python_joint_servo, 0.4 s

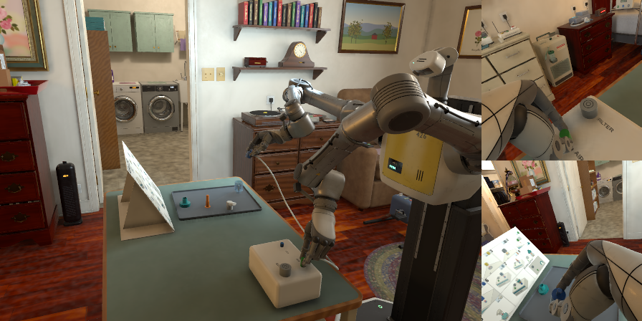R joints 70 93 -64 140 -138 97 -14, 529 -399 273, 76 7 -65, 9 -100 0, 7, tips 16 34 134, 17 64 135, 7 48 68, -11 46 60. L joints 112 28 -121 105 -102 74 -2, 570 103 107, 31 -11 -94, -30 -95 1, 2, tips 16 -36 134, 17 -62 135, 7 -48 68, -11 -47 61. Torso joints 655. Base. Camera 1042 799 658, -35 -89 -31, -93 36 2
right.servo_j([1.217, 1.622, -1.116, 2.446, -2.412, 1.696, -0.238])
right.gripper.move(0.007)
right.move_thumb(0.016, 0.034, 0.134)
right.move_index(0.017, 0.064, 0.135)
right.move_middle(0.007, 0.048, 0.068)
right.move_ring(-0.011, 0.046, 0.060)
left.servo_j([1.949, 0.494, -2.118, 1.832, -1.786, 1.291, -0.033])
left.gripper.move(0.002)
left.move_thumb(0.016, -0.036, 0.134)
left.move_index(0.017, -0.062, 0.135)
left.move_middle(0.007, -0.048, 0.068)
left.move_ring(-0.011, -0.047, 0.061)
torso.move(0.655)
base.move(0.000, 0.000, 0.000)

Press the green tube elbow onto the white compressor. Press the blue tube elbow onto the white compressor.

right.gripper.move(0.000)
right.move_thumb(0.019, 0.072, 0.116)
right.move_index(0.024, 0.030, 0.117)
left.servo_j([1.952, 0.497, -2.117, 1.835, -1.785, 1.291, -0.034])
left.gripper.move(0.004)
left.move_index(0.017, -0.064, 0.135)
